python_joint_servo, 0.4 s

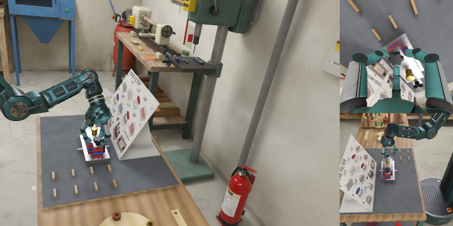R joints -17 26 83 -40 -100 -109, 532 65 122, 0 0 -100, -43 90 0, 47, tips 0 -32 153, 27 16 152, -28 16 152. Torso joints 736. Base. Camera 304 -897 757, 44 78 -44, 90 -42 14
arm.servo_j([-0.295, 0.458, 1.450, -0.696, -1.738, -1.899])
arm.gripper.move(0.047)
arm.move_thumb(0.000, -0.032, 0.153)
arm.move_index(0.027, 0.016, 0.152)
arm.move_middle(-0.028, 0.016, 0.152)
torso.move(0.736)
base.move(0.000, 0.000, 0.000)

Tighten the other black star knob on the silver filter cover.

arm.servo_j([-0.214, 0.316, 1.680, -0.304, -1.365, -2.705])
arm.move_index(0.028, 0.016, 0.152)
